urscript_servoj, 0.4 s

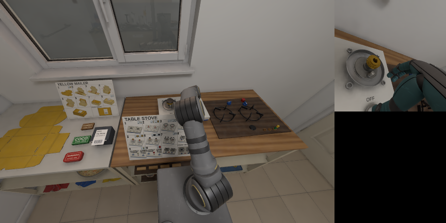R joints -21 44 -39 87 2 25 42, 605 -121 156, 2 -1 -100, 71 -71 2, 60, tips 13 3 104, 20 75 106, 6 76 106. Torso joints 585. Base. Head -6 49. Camera 18 151 755, 66 -7 -75, -10 -100 0
servoj([-0.3694, 0.7734, -0.6757, 1.5241, 0.0350, 0.4394, 0.7342])
rq_move(66)
set_thumb([0.013, 0.003, 0.104])
set_index([0.020, 0.075, 0.106])
set_middle([0.006, 0.076, 0.106])
set_torso([0.585])
set_base([0.000, 0.000, 0.0000])
set_head([-0.0991, 0.8510])

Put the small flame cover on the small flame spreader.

servoj([-0.2275, 0.7513, -0.7324, 1.5958, 0.0572, 0.4244, 0.7326])
